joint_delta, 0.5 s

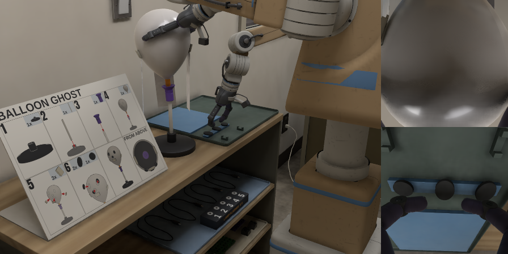R joints 69 21 -93 71 -59 -29 42, 494 -198 31, 31 0 -95, -1 100 0, 39, tips 0 -28 130, 0 27 131. L joints 98 -3 -85 86 -83 -52 76, 552 -3 360, 85 -12 -51, 14 99 0, 126, tips 0 91 135, 0 -88 137. Torso joints 537. Base. Camera -241 1013 560, 53 -77 -36, -82 -57 0

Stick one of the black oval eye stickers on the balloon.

R484487491459534508470495t500502500i500498499 L499501499501503498499500t500496502i500504502
